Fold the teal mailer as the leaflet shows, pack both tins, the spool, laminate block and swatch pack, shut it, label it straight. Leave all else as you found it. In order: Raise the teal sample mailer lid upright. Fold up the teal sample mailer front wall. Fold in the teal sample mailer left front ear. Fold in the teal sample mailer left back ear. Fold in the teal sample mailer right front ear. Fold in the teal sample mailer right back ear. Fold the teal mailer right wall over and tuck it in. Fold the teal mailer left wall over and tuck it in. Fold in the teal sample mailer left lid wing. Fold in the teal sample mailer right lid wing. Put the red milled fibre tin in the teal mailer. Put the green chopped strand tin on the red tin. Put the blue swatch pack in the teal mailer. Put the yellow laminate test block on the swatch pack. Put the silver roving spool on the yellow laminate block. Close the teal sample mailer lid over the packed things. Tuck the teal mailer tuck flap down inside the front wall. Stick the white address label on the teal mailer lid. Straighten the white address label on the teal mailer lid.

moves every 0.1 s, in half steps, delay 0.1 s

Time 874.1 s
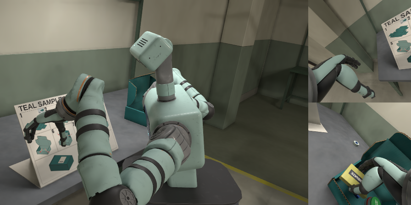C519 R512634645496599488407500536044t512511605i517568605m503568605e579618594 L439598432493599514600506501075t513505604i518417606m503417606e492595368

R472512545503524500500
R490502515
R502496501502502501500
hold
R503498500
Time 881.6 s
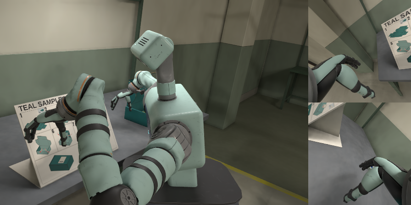C519 R470639617501600500400501498081t512493604i518586605m503587605e557623614 L439598432493599514600506501075t513505604i518417606m503417606e492595368

R408504509502538501500e421486553
R410504507503540503500e415482548
R410504510502540504500e410482541
R414504527500538503500
R418504544500538503500
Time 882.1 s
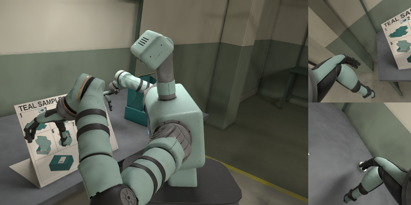C519 R445641620501600499406501533081t512493604i518586605m503587605e534617627 L439598432493599514600506501075t513505604i518417606m503417606e492595368

R422502552503538503500
R424500556503538503500
R424500556502540501500
R429502553502536501500
R456498533502522504500
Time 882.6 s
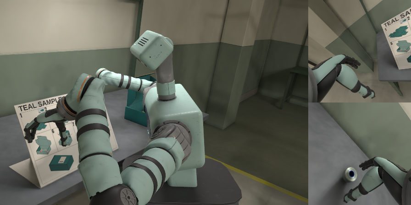C519 R423643634502600499423502564081t512493604i518586605m503587605e512606631 L439598432493599514600507501075t513505604i518417606m503417606e492595368

hold
hold
R504496501
R502502501
R497526500
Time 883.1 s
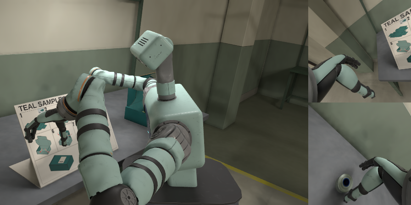C519 R419643637500600500428500569081t512493604i518586605m503587605e510606631 L439598432493599514600507501075t513505604i518417606m503417606e492595368

R496550502
R499552502
R502542501
R503522500
hold
